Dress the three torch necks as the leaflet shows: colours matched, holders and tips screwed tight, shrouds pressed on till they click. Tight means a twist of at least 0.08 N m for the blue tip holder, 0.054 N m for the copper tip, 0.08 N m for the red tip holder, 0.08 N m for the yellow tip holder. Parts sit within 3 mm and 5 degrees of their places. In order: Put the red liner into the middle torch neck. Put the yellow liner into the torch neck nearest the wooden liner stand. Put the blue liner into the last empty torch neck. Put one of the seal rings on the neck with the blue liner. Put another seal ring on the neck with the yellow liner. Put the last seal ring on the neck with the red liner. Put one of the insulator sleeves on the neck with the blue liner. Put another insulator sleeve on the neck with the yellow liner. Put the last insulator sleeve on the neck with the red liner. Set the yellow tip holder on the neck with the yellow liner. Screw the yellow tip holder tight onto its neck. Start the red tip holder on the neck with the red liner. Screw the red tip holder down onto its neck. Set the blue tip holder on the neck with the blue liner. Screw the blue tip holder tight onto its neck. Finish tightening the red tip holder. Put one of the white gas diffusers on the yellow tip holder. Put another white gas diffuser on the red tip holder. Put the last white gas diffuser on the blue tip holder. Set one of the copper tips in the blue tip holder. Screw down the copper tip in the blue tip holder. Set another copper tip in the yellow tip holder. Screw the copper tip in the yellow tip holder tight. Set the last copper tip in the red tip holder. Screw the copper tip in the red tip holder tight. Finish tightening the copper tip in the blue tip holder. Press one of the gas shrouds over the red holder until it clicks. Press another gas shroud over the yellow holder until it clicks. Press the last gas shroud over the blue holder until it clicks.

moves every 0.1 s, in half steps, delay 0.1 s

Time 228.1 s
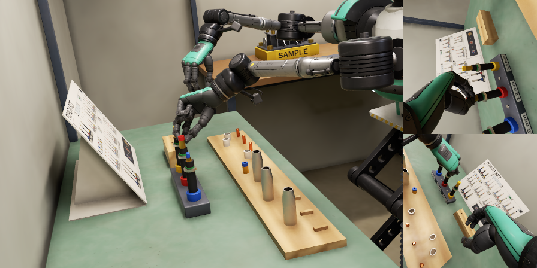C519 R489586604500600500427500432029t515525624i523569626m506569625r490540566l479539559e569558672 L477597528450571450571500429000t516460622i522450622m505442625r490457556l478458551e570552469

Lt500502500i501498500m502498500
Lt499502500i500497500m500498500
Lt498503500i500496500m500497500
Lt496508501i500492502m499495500r500501502l500501501
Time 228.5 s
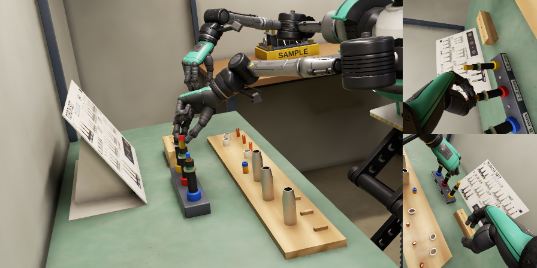C519 R489586604499600500427500432029t515525624i523569626m506569625r490540566l479539559e569558672 L476597527449571451570500428004t519462622i523447622m508439626r490457556l478458551e570552468

Lt495511502i501491502r500502506l500502505
Lt495511502i501492502r500501505l500502504
L499500497500498500500t498505501i501495501m499500499r500501503l501501506
L500498500500494500500t500500501r500502504
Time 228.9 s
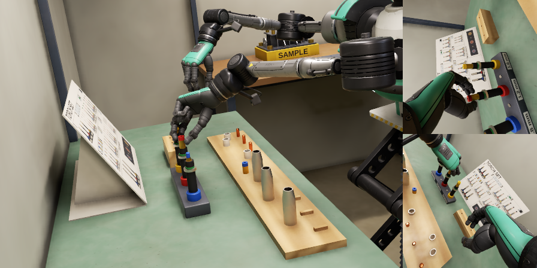C519 R489586603500600500427500432029t515525624i523569626m506569625r490540566l479539559e569558672 L475597526449571451570500428021t515472624i523438624m507434626r490459560l478460554e570552468

L501498503500494500500t501498500i500499501m499500500l501500504
Li500499501l500500502
Lr500500502
Lr500499501l500500501
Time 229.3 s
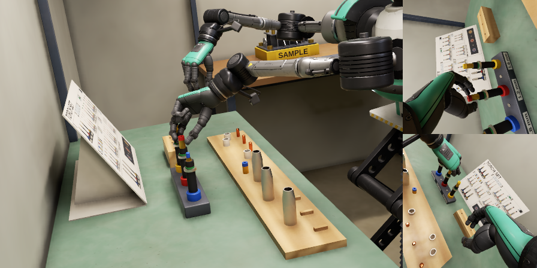C519 R489586604500600500427500432029t515525624i523569626m506569625r490540566l479539559e569558672 L476597526451571449572500431023t515472624i524435625m506434625r490461564l479461559e569552469

Lr500499501
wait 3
L501498498
hold
hold
L500500500500496500500
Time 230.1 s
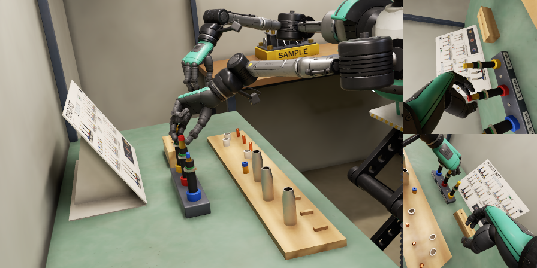C519 R489586604500600500427500432029t515525624i523569626m506569625r490540566l479539559e569558672 L476597526451571449572500431023t515472624i524435626m506434625r490460566l479461560e569552469

L499500502500482500500
L499498504500470500500
L496496505497462501500
L496496505497460501500
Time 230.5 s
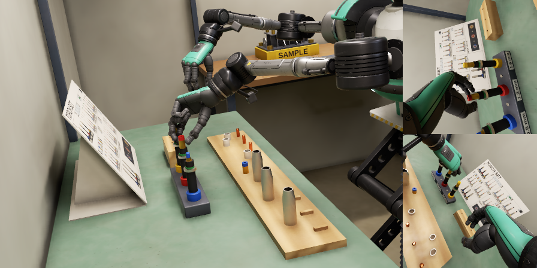C519 R489586603500600500427500432029t515525624i523569626m506569625r490540566l479539559e569558672 L476597526457571444579500439023t515472624i524435626m506434625r490460566l479461560e568552472

L497498503500460500500
L495498502500460500500e482498559
L495496502497460501500
L497496503497462501500
